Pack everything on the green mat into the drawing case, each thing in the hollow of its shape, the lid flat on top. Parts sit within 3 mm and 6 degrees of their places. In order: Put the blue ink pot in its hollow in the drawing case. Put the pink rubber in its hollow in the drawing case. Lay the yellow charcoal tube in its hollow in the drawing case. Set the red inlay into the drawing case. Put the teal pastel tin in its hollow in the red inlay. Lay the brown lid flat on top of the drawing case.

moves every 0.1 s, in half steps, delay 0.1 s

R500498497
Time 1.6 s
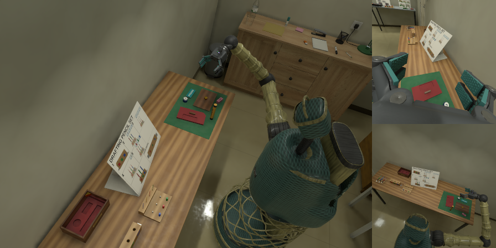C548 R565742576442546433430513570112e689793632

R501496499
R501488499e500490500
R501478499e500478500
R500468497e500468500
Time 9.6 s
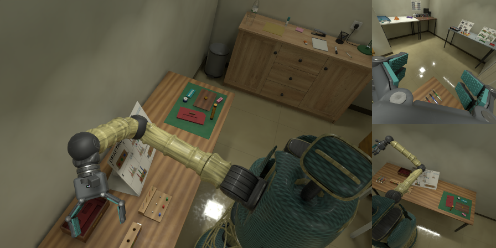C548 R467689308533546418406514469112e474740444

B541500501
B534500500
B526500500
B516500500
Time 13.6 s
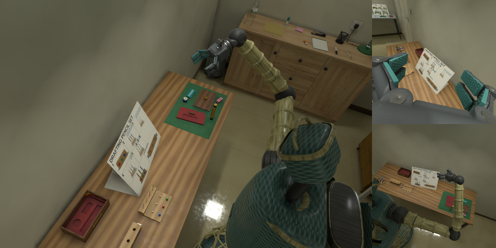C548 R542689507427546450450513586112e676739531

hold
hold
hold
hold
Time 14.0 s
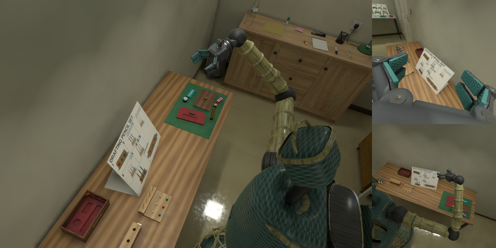C548 R542689508427546450450513586112e676741530

hold
hold
hold
R498520509504506496497
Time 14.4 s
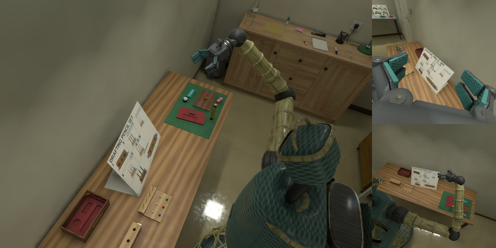C548 R542689509427546450450513586112e676740531

R497546527507510493500
R500568543508514488494e524530492
R500582557510520485489
R502590564512522484500
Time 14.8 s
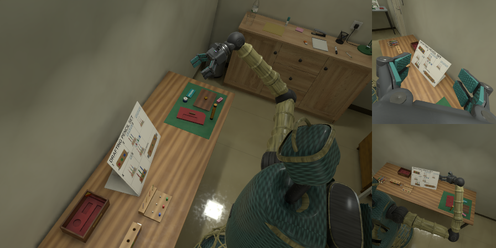C548 R542703517426555461461512591098e679745529

R504590565512522484495
R502590566512522484500
R502590566512522484494
R502590564512522484500
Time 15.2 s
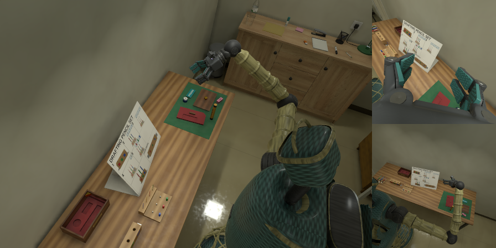C548 R543723532428566478477508597086e683751527

R501588559513522485495
R500586557515520484500
R500588557513520482495
R500588557513522482500
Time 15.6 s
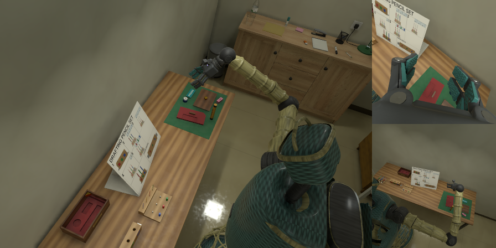C548 R543744547435575494493501600075e686754526

R499586555513522485495
R499586555513522485500
R499586558515522484494
R501588559515522484500
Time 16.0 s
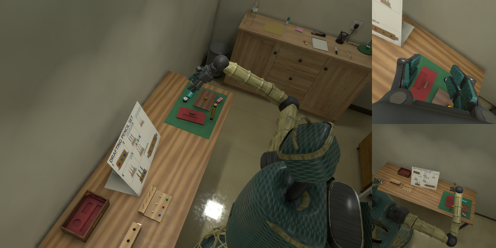C548 R544763560445582511508492599064e686753526

R500588557512522484495
R500586557512522484500
R501588559513522485495
R501588559513522485500
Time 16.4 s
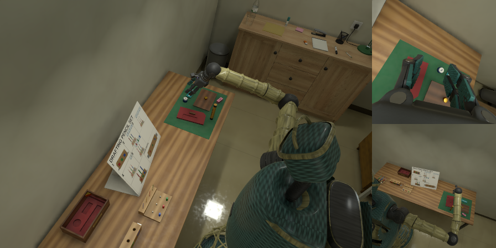C548 R544783574458587527523482596053e683749527

R502588561513520485495
R501588559513520485500
R502582555513520485500
R501562541511516488500
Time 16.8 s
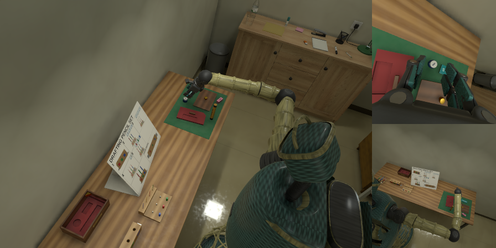C548 R545803588473588540534470589048e675742531

R500540527507510493500
R499518513
R497506500501502499497
R498500496
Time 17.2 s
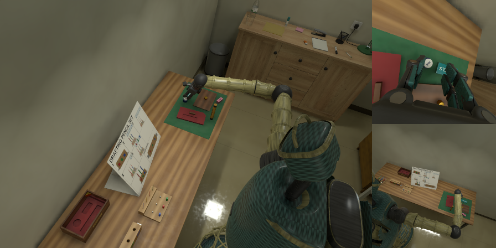C548 R545809592479588543537467587048e671739532

hold
hold
hold
hold
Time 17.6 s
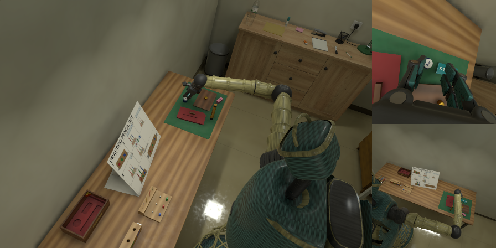C548 R545808592479588543537466586045e671739532

hold
R500500497
hold
R501500496
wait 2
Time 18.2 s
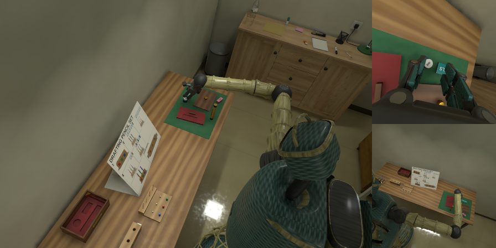C548 R545808592479588543537466586045e671740532

hold
R497508500491500495500
R496514502482500490500
R492518503477500487500
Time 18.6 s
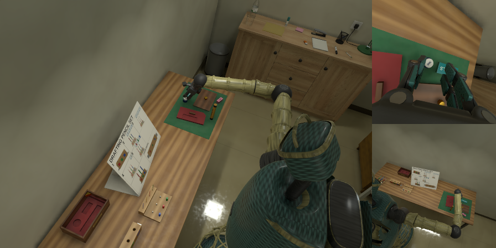C548 R545809592481590539537469588045e668737533

R492520506471500488500
R492520506469500486500
R493522505469500483500
R492522503471500485500
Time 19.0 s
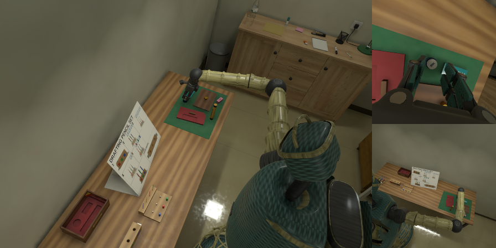C548 R543814593491598519534485593045e654729535

R493522502472500486500
R496526499480500490500
R497528497488500495500
R500518497
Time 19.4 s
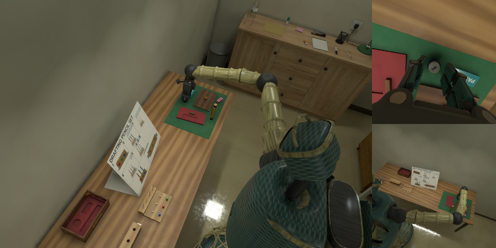C548 R542819595500600501534499594045e642725536

R500504497
hold
R500498494501500499471
hold
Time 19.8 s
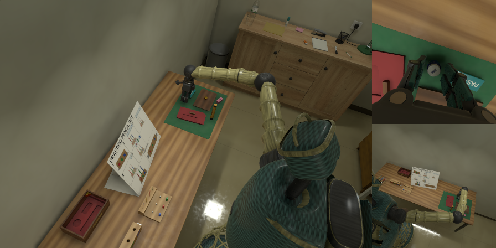C548 R542821595500600500534500594045e642725536

R500498494500500500500
hold
hold
hold
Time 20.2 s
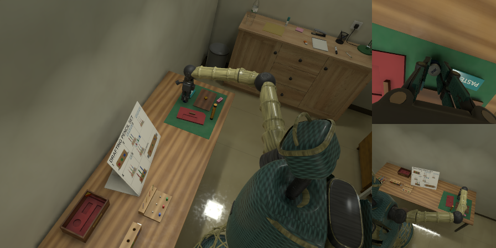C548 R542821595500600500534500594025e642725536

hold
hold
R498476490
R494450476
